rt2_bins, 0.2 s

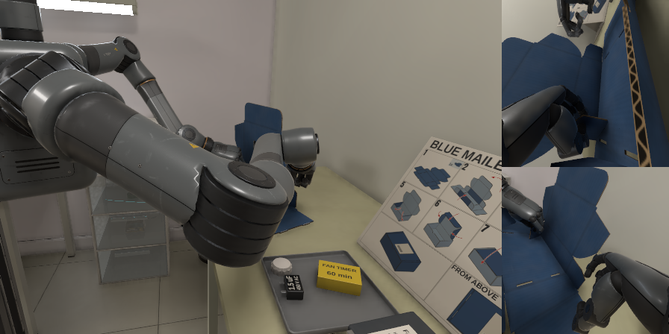R 590 -128 82, 7 24 -97, 82 54 19, 29, tips 17 15 108, 27 78 109, 6 44 75, -13 40 67. L 599 168 40, 62 19 -76, -58 76 -29, 0, tips 13 -37 105, 24 -50 109, 6 -45 64, -14 -43 57. Base. Camera 74 -711 407, 52 79 -32, 84 -53 4

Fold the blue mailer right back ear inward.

0 136 128 121 138 133 102 178 128 128 128 128 128 128 128 128 128 128 128 128 128 128 128 128 128 128 255 128 128 128 128 128 128 128 128 128 128 128 128 128 128 128
